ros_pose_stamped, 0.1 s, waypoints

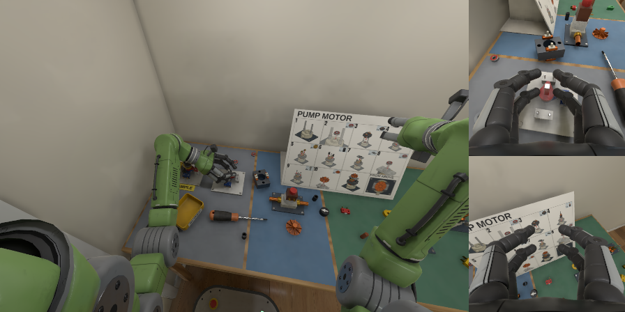R 521 -375 317, 76 -30 -58, -37 -93 -1, 37, tips 18 -26 147, 18 26 147, -18 27 147, -18 -27 147. L 529 88 53, 9 -81 -57, -99 -11 0, 17, tips 18 17 147, 18 -17 147, -18 -19 147, -18 19 147. Base. Camera 110 11 626, 66 10 -74, 15 -99 0
right_pose: {position: {x: 0.5214, y: -0.3755, z: 0.3168}, orientation: {x: 0.872, y: -0.170, z: 0.452, w: 0.083}}
right_gripper: {position: 0.0366}
right_thumb: {thumb_x: 0.0184, thumb_y: -0.0262, thumb_z: 0.1468}
right_index: {index_x: 0.0184, index_y: 0.0265, index_z: 0.1466}
right_middle: {middle_x: -0.0184, middle_y: 0.0267, middle_z: 0.1466}
right_ring: {ring_x: -0.0184, ring_y: -0.0268, ring_z: 0.1468}
left_pose: {position: {x: 0.5292, y: 0.0875, z: 0.0530}, orientation: {x: 0.660, y: -0.592, z: 0.345, w: 0.308}}
left_gripper: {position: 0.0171}
left_thumb: {thumb_x: 0.0184, thumb_y: 0.0166, thumb_z: 0.1466}
left_index: {index_x: 0.0184, index_y: -0.0166, index_z: 0.1469}
left_middle: {middle_x: -0.0184, middle_y: -0.0188, middle_z: 0.1469}
left_ring: {ring_x: -0.0184, ring_y: 0.0186, ring_z: 0.1468}
base: {forward: 0.0000, left: 0.0000, turn_left: 0.000}

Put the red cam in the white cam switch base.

right_pose: {position: {x: 0.5212, y: -0.3757, z: 0.3169}, orientation: {x: 0.871, y: -0.170, z: 0.454, w: 0.082}}
right_gripper: {position: 0.0364}
right_index: {index_x: 0.0184, index_y: 0.0268, index_z: 0.1470}
right_middle: {middle_x: -0.0184, middle_y: 0.0273, middle_z: 0.1469}
right_ring: {ring_x: -0.0184, ring_y: -0.0271, ring_z: 0.1470}
left_pose: {position: {x: 0.5292, y: 0.0865, z: 0.0521}, orientation: {x: 0.665, y: -0.589, z: 0.342, w: 0.307}}
left_gripper: {position: 0.0347}
left_thumb: {thumb_x: 0.0184, thumb_y: 0.0256, thumb_z: 0.1466}
left_index: {index_x: 0.0184, index_y: -0.0256, index_z: 0.1469}
left_middle: {middle_x: -0.0184, middle_y: -0.0009, middle_z: 0.1366}
left_ring: {ring_x: -0.0184, ring_y: 0.0017, ring_z: 0.1366}
base: {forward: -0.0001, left: 0.0000, turn_left: 0.000}
